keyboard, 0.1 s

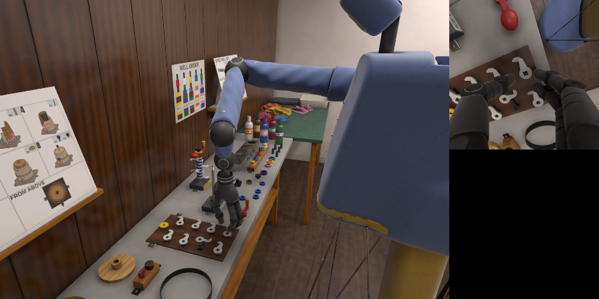R -3 666 935, 1 100 -1, 69 -1 -73, 34, tips 0 -29 177, 15 27 178, -15 27 178. Base. Camera 736, 0 36 93, 100 1 0

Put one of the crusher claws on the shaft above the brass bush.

> f10 s1
